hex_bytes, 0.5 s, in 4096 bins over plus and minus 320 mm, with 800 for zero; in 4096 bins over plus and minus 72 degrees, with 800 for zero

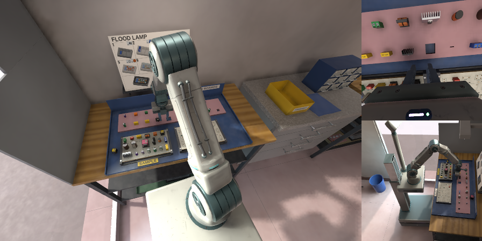R -99 651 547, 0 100 -1, 98 0 22, 31. Base. Head -18 51. Camera 1530, 0 78 63, 100 0 0

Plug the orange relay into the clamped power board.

9FF4F6804800800800B84800800800800800
